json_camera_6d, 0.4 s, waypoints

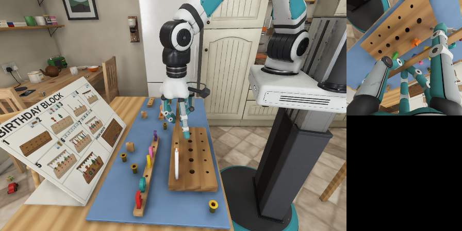R 13 9 554, 2 85 52, -100 -1 5, 12, tips 0 -14 147, 95 -31 143, 8 11 146, -8 11 146, -89 -29 145. Base. Camera 473, -2 -86 -51
{"arm": {"position": [0.013, 0.009, 0.554], "rotation": [-0.048, 0.522, -0.851, -0.999, -0.007, 0.052], "gripper": 0.012, "thumb": [0.000, -0.014, 0.147], "index": [0.095, -0.031, 0.143], "middle": [0.008, 0.011, 0.146], "ring": [-0.008, 0.011, 0.146], "little": [-0.089, -0.029, 0.145]}, "base": [0.000, 0.000, 0.000]}

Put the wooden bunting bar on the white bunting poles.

{"arm": {"position": [0.013, 0.013, 0.557], "rotation": [-0.058, 0.515, -0.855, -0.998, -0.013, 0.060], "gripper": 0.000, "thumb": [0.000, -0.006, 0.142], "index": [0.100, -0.032, 0.140], "middle": [0.006, 0.004, 0.143], "ring": [-0.007, 0.004, 0.143], "little": [-0.089, -0.029, 0.146]}, "base": [0.000, 0.000, 0.000]}
